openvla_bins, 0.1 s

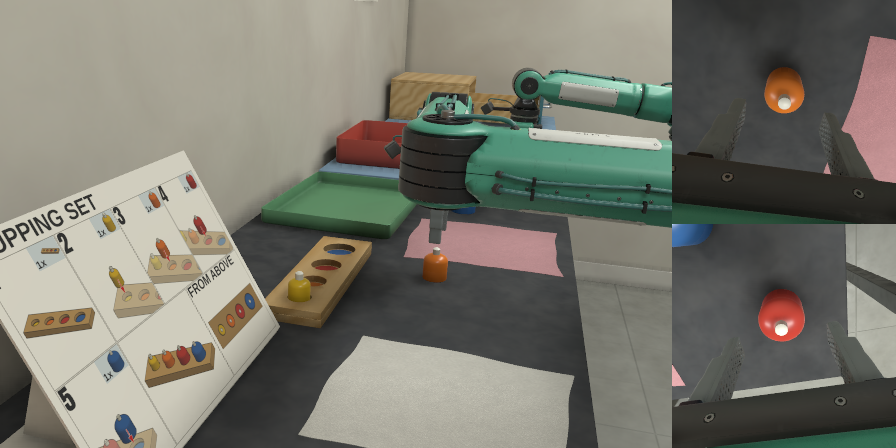R 448 -134 1656, -3 95 32, 28 -30 91, 74. L 183 11 1204, -3 95 32, 28 -30 91, 66. Base. Camera 478, 3 -95 -32

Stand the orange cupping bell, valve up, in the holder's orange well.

128 128 128 128 128 128 172 127 138 132 128 128 128 153 128 128 128
